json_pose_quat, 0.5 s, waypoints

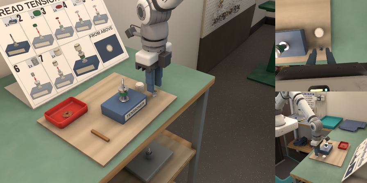R 694 -107 48, 0 0 -100, 22 -98 0, 28. Camera 235 309 457, 65 -50 -57, -63 -78 -4
{"arm": {"position": [0.694, -0.107, 0.048], "rotation": [0.000, 0.994, 0.111, -0.001], "gripper": 0.028}}

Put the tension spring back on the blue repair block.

{"arm": {"position": [0.694, -0.107, 0.024], "rotation": [0.001, 0.994, 0.110, -0.002]}}
